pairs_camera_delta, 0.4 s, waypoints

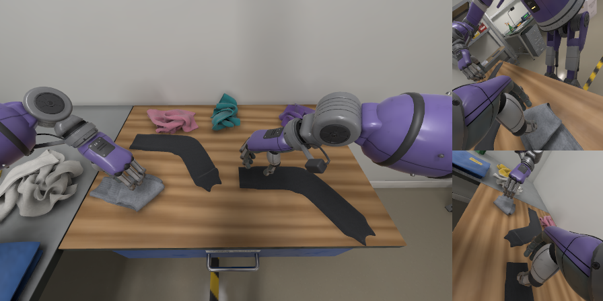R 83 43 472, -1 64 77, -87 -38 31, 35, tips 15 22 125, 21 71 125, 4 71 125, -13 72 121. L -265 83 474, -1 64 77, -92 -30 24, 29, tips 15 -25 124, 21 -69 125, 4 -69 125, -12 -70 121. Base. Head 0 50. Camera 1303, 0 -64 -77

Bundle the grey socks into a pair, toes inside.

R: position x=+0 y=+0 z=+0 grip=+1 thumb thumb_x=+0 thumb_y=+0 thumb_z=+0 middle middle_x=+0 middle_y=+0 middle_z=+0 ring ring_x=+0 ring_y=+0 ring_z=+0 | L: position x=+32 y=+14 z=+5 rotation rx=+5.2 ry=-1.3 rz=+14.3 grip=+31 thumb thumb_x=+0 thumb_y=+16 thumb_z=+0 index index_x=+0 index_y=-15 index_z=+0 middle middle_x=+0 middle_y=-15 middle_z=+0 ring ring_x=+0 ring_y=-15 ring_z=+0 | base forward=+0 left=+0 turn_left=+0.0 | head pan=-0.1 tilt=-0.2
